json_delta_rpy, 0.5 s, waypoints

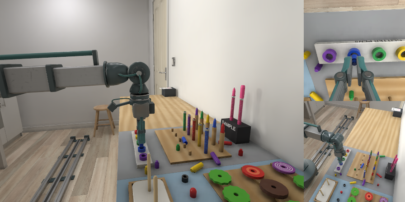R 744 -48 882, 0 0 -100, -2 100 0, 8. Base. Camera 701 -599 1141, 15 96 -22, 99 -15 -2

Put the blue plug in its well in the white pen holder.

{"arm": {"position": {"x": 0.1, "y": -0.1, "z": -16.8}, "grip": 0.00}}
